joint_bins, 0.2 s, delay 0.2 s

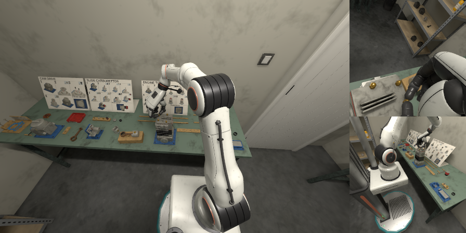R joints -22 32 83 3 94 -146, 537 298 1031, 3 -7 -100, -63 77 -7, 0, tips 24 53 155, 26 78 158, 9 62 106, -14 57 94, -31 56 85. Torso joints 571. Base. Head 3 49. Camera 19 162 1634, 65 3 -76, 5 -100 0

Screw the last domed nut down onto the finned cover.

126 113 149 137 85 200 0 128 129 128 128 128 128 128 128 126 128 128 126 128 128 126 128 128 128 128 128 128
